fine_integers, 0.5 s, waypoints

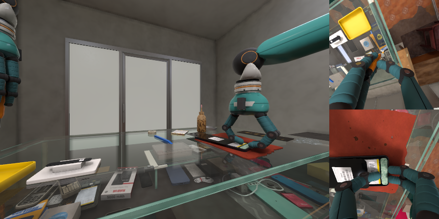R 388 -363 10, 0 1 -100, -98 -22 0, 14, tips 0 -16 130, 12 15 131, -12 15 131. L 576 232 143, -6 -5 -100, 50 86 -7, 0, tips 0 -8 136, 12 -22 156, -12 -15 155. Base. Head -22 0. Camera 191 -34 112, 92 -38 0, -38 -92 0
38780,-36332,972,-24446,19586,101,1427,0,-1600,12960,1152,1538,13104,-1152,1536,13104,57622,23210,14342,-8005,-29902,953,0,0,-751,13637,1151,-2235,15557,-1151,-1477,15537,0,0,0,-3912,5

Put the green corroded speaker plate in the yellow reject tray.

38809,-36334,1058,-24720,19823,536,1436,0,-1624,12966,1152,1525,13112,-1152,1523,13112,57624,23186,14336,-8005,-29900,953,0,0,-873,13570,1151,-1780,15438,-1151,-1377,15548,4,8,0,-3912,0
